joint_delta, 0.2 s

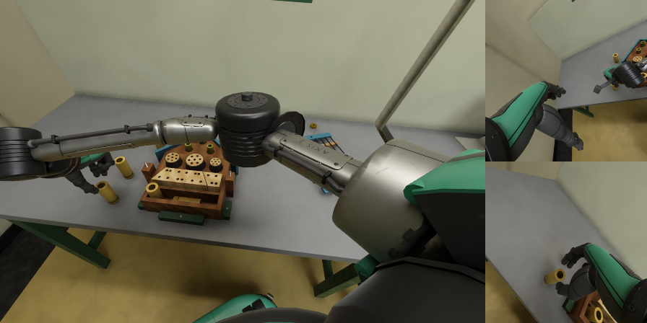R joints 84 -5 -90 71 42 -88 92, 531 133 97, -1 0 -100, 97 -25 -1, 38, tips 15 21 124, 24 74 125, 6 75 125, -10 40 66, -21 39 59. L joints 108 85 -62 117 94 -91 24, 409 331 397, 0 0 -100, -99 16 0, 96, tips 15 12 123, 21 -106 124, 4 -106 125, -13 -107 122, -28 -104 102. Torso joints 272. Base. Head -28 43. Camera 114 -39 505, 58 -34 -74, -46 -88 4

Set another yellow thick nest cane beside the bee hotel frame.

R493498483492499515509496t500502500i500498500m500498500r499500500l500500500 L501500501500500499500500 B500500500
